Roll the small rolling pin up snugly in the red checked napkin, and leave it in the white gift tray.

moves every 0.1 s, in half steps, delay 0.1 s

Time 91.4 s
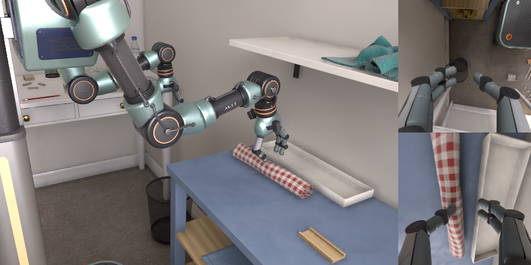C523 R560615488524596516579471554041t500475643i512532647m488533647e480573439 L476614572509599506414511449031t500524645i512477647m488477646e406579530

R500554500t500480506
R497550498498500503500t500472509
Rt500465510
Rt500459510
R491542492t500454510
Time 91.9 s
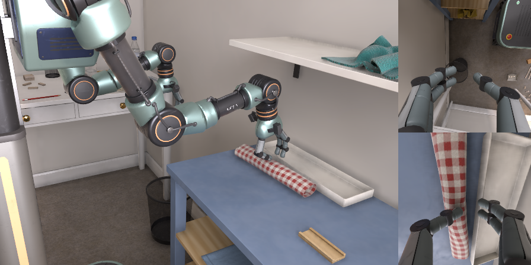C523 R561618489524596515579472554027t500488637i512533647m488533647e481572440 L476614572509599506414511449031t500524645i512477647m488477646e406579530

Rt500450509
Rt500449507
Rt500449506
Rt500450504
Rt500453503
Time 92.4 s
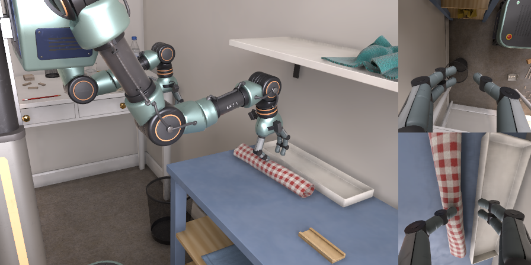C523 R561616489524596515580472554041t500475641i512533647m488533647e481572440 L476614572509599506415511449031t500524645i512477647m488477646e406579530

hold
Rt500500501
Rt500518503
Rt500526504
Rt500526502
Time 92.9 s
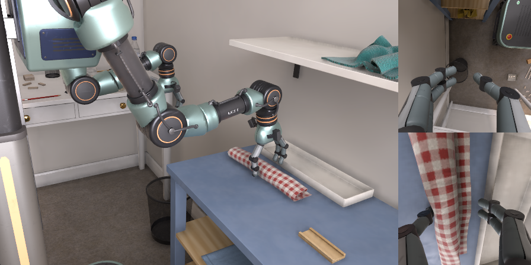C523 R560623489520597513581476554079t500437644i512533647m488533647e481573440 L477614572509599506414510449031t500524645i512477647m488477646e407579530

Rt500527499
Rt500522498
Rt500516498
Rt500507499
Rt500495501
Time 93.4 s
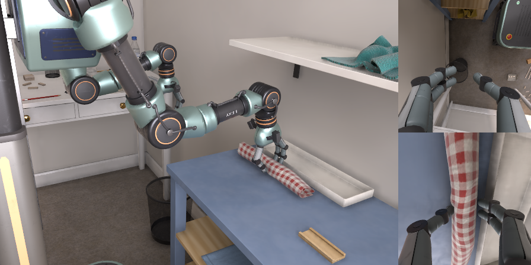C523 R560623488522597514580474554041t500474645i512533647m488533647e480573439 L477614572509599506414510449031t500524645i512477647m488477646e406579530

Rt500492501
Rt500492501
Rt500495500
hold
hold
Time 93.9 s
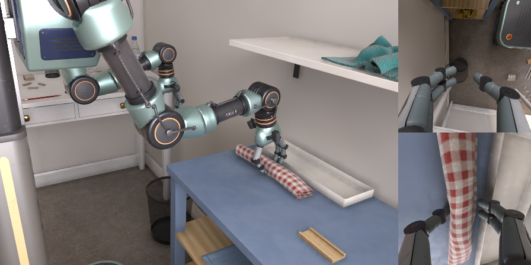C523 R560623488522597514580474554049t500467646i512533647m488533647e479573439 L477614572509599506414510449031t500524645i512477647m488477646e406579530

hold
R497498498t500509500i500491500m500491500
R495498497t500502500i500498500m500498500
R492500497500504500500t500507499i500494499m500494499
R492500497500508500500t500505500i500494500m500494500
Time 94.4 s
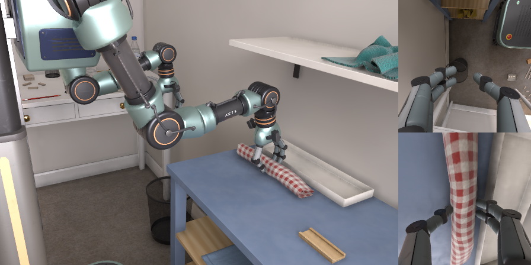C523 R560623488522596514580474554042t500470645i512529647m488529647e479573439 L477614572509599506414510449031t500524645i512477647m488477646e406579530

Rm500494500
R495498497t500504500i500495500m500495500
Rt500502499i500497499m500498499
Rt500509498i500493498m500493498
R493498496t500514496i500488497m500488497
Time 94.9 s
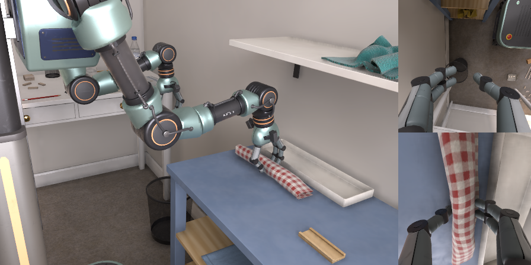C523 R559623488523596514582474551038t500471646i512526647m488526647e478574439 L477614572509599506414510449031t500524645i512477647m488477646e406579530

R488496493t500518495i500486496m500486496
R478496486
R469496481
R468498480
R471498482
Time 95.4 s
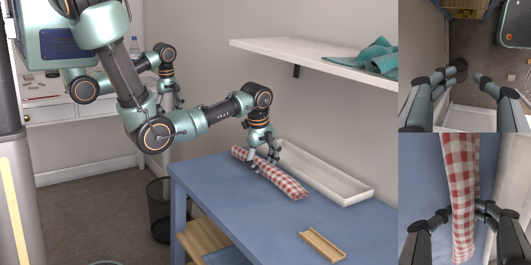C523 R554623485522596514582474551037t500472646i512525647m488525647e474576437 L477614572509599506414510449031t500524645i512477647m488477646e406579530

R480500487
R488500493
R493500496
hold
hold
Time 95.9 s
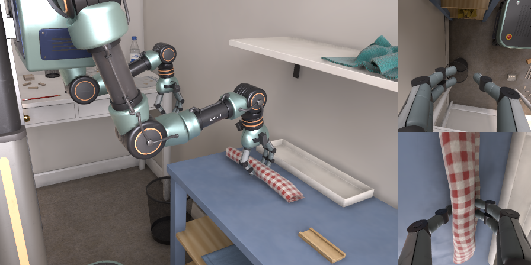C523 R550623483523596514582474551037t500472646i512525647m488525647e469577434 L477614572509599506414510449031t500524645i512477647m488477646e406579530

hold
R497502498t500515496i500489497m500489497
Rt500506498i500497499m500497499
R500498500t500495500i500507500m500507500
R505494503t500491500i500510500m500510500
R512486507t500490500i500510500m500511500
R515482510t500494500i500506500m500506500
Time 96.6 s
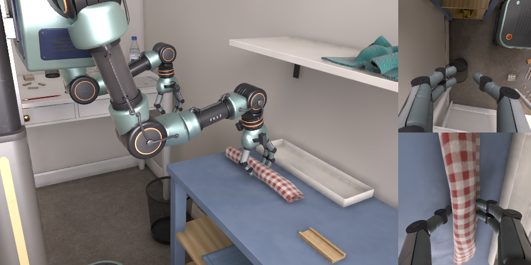C523 R551623483522597514582474551045t500468646i512530647m488530647e470577434 L477614572509599506414510449031t500524645i512477647m488477646e406579530

R517480511t500498500
R519480512
R520482510
R520482510
R519484512
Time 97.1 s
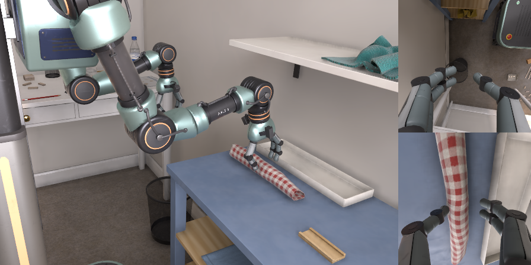C523 R556619486522597514582474551056t500463646i512536647m488536647e475575437 L477614572509599506414510449031t500524645i512477647m488477646e406579530

R517486511
R515486510
R514490508
R512492507
R510494506
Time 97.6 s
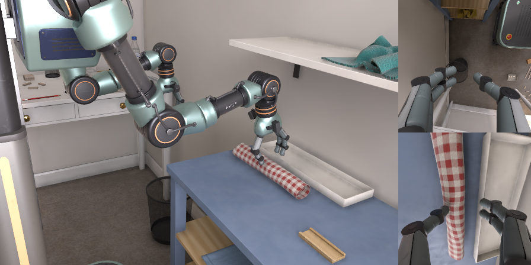C523 R560616489522597513582474551056t500463646i512536647m488536647e480573440 L477614572509599506414510449031t500524645i512477647m488477646e406579530

R505494503
R503496502
hold
hold
hold
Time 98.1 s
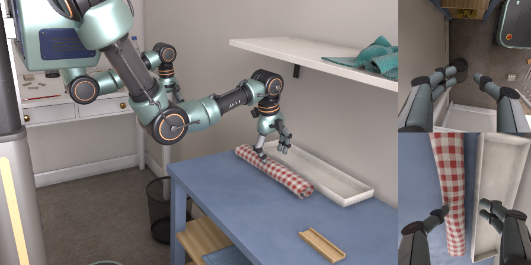C523 R562615490522596514582474551056t500463646i512536647m488536647e482571441 L477614572509599506414510449031t500524645i512477647m488477646e406579530

hold
hold
hold
hold
hold
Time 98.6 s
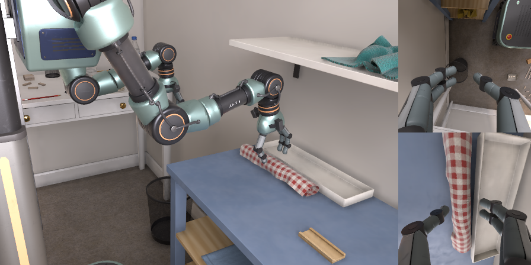C523 R562615490522596514582474551056t500463646i512536647m488536647e482572441 L477614572509599506414510449031t500524645i512477647m488477646e406579530

hold
hold
hold
hold
hold
R497506498501502498500
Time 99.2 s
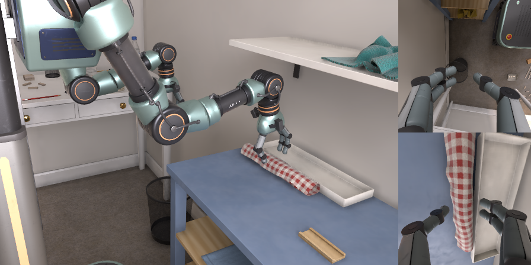C523 R562615490522596514582474551056t500463646i512536647m488536647e482572441 L477614572509599506414510449031t500524645i512477647m488477646e406579530

R496516495501504498500
R496522495501504498500
R497524498502502497500
R497522498503500495500
R498518499
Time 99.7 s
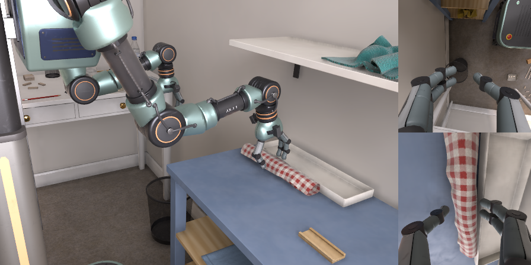C523 R562620489525596514582472549056t500463646i512536647m488536647e480573440 L477614572509599506414510449031t500524645i512477647m488477646e406579530

R500510500
R498504499501500498500
R498500499
R498500499
hold
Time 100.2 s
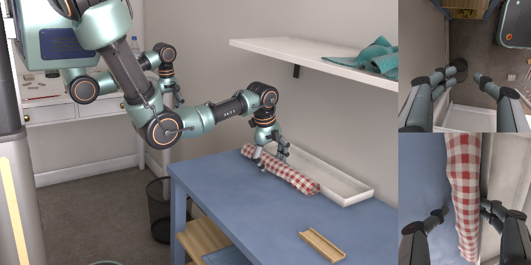C523 R562623489526595515582470549056t500463646i512536647m488536647e478573439 L477614572509599506414510449031t500524645i512477647m488477646e406579530

hold
R500498500501500498500t500504500i500495500m500496500
R500498500503500495500t500512500i500488500m500488500
R500500500504500493500t500512500i500488500m500488500
R502500501504500493500t500505500i500496500m500496500
R505498503504500493500t500506499i500495499m500495499
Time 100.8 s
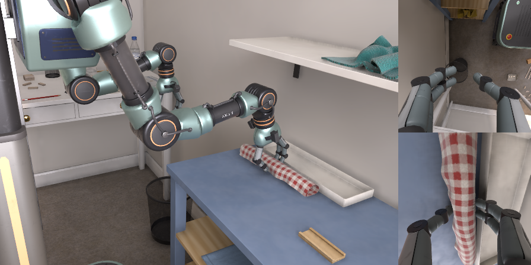C523 R562623490529594517581466548038t500472646i512527647m488527647e477574438 L477614572509599506414510449031t500524645i512477647m488477646e406579530

R505498503505500492500t500514496i500489497m500489497
R503498502505500492500t500520493i500484495m500485495
R502498501505500492500m500485496
Ri500485496
R500498500502500497500
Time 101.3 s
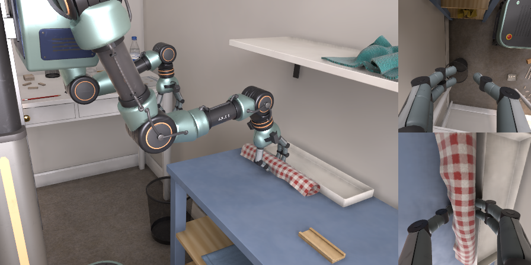C523 R564623490536591521578458546037t500472646i512526647m488526647e475575437 L477614572509599506414510449031t500524645i512477647m488477646e406579530

hold
hold
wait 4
R498494499t500519494
R497476498
R497456498501500498500
